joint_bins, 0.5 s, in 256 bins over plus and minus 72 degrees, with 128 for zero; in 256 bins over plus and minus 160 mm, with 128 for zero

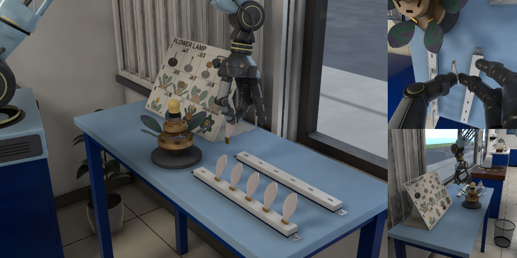R joints -6 36 -17 99 1 58 -24, 678 -110 156, -22 -12 -97, 94 24 -24, 0, tips 0 -2 172, 30 51 178, 0 18 176, -30 99 175. Torso joints 504. Base. Camera 133 -1178 640, 34 85 -40, 92 -38 -3

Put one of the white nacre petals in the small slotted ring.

113 111 131 137 120 133 120 0 128 128 128 128 128 128 128 128 128 128 128 128 128 128 128 128
